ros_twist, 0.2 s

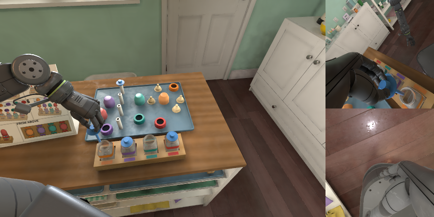R 181 -242 402, 47 68 -56, -40 -40 -83, 81, tips 13 -10 103, 18 89 104, 3 90 105, -11 90 102, -24 88 86. L 305 330 972, 0 0 -100, -17 99 0, 13, tips 13 -25 104, 20 -51 105, 5 -49 105, -8 -36 47, -18 -35 43. Base. Head 22 48. Camera 124 31 1366, 62 25 -74, 38 -93 0

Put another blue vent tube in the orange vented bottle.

right_twist: {linear: {x: 0.000, y: 0.000, z: 0.000}, angular: {x: 0.00, y: 0.00, z: 0.00}}
right_gripper: {position: 0.081}
right_thumb: {thumb_x: 0.000, thumb_y: 0.000, thumb_z: 0.000}
right_index: {index_x: 0.000, index_y: 0.000, index_z: 0.000}
right_middle: {middle_x: 0.000, middle_y: 0.000, middle_z: 0.000}
right_ring: {ring_x: 0.000, ring_y: 0.000, ring_z: 0.000}
right_little: {little_x: 0.000, little_y: 0.000, little_z: 0.000}
left_twist: {linear: {x: 0.002, y: -0.003, z: -0.083}, angular: {x: -0.03, y: -0.10, z: 0.00}}
left_gripper: {position: 0.001}
left_thumb: {thumb_x: 0.000, thumb_y: 0.000, thumb_z: 0.000}
left_index: {index_x: 0.000, index_y: 0.000, index_z: 0.000}
left_middle: {middle_x: 0.000, middle_y: 0.000, middle_z: 0.000}
left_ring: {ring_x: 0.000, ring_y: 0.000, ring_z: 0.000}
left_little: {little_x: 0.000, little_y: 0.000, little_z: 0.000}
cmd_vel: {linear: {x: 0.000, y: 0.000}, angular: {z: 0.00}}
head: {pan: 0.00, tilt: 0.00}
